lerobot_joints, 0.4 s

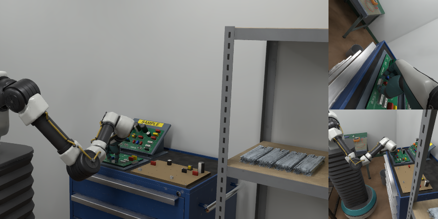R joints 15 34 105 64 -84 -67, 491 -298 20, 33 -6 -94, 26 97 3, 8, tips 14 30 124, 15 61 126, 6 44 68, -10 41 60, -21 40 55. Torso joints 452. Base. Camera -1160 -1129 590, 93 33 -18, 34 -94 3
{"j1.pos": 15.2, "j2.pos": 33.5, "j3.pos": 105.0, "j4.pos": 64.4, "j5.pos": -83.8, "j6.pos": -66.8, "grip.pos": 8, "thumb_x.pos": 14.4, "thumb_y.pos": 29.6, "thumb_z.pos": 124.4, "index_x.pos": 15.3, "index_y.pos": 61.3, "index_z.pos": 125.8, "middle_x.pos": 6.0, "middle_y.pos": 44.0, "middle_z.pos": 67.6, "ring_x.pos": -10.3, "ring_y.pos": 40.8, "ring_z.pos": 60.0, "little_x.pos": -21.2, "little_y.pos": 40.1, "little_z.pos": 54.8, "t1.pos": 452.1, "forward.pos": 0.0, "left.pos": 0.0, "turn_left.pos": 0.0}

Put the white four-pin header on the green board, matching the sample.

{"j1.pos": 15.6, "j2.pos": 34.3, "j3.pos": 105.3, "j4.pos": 65.2, "j5.pos": -84.1, "j6.pos": -66.2, "grip.pos": 26, "thumb_x.pos": 15.1, "thumb_y.pos": 18.2, "thumb_z.pos": 124.5, "index_x.pos": 15.3, "index_y.pos": 75.0, "index_z.pos": 126.0, "middle_x.pos": 6.0, "middle_y.pos": 44.0, "middle_z.pos": 69.6, "ring_x.pos": -10.3, "ring_y.pos": 40.8, "ring_z.pos": 61.9, "little_x.pos": -21.2, "little_y.pos": 40.1, "little_z.pos": 56.3, "t1.pos": 452.1, "forward.pos": 0.0, "left.pos": 0.2, "turn_left.pos": 0.0}
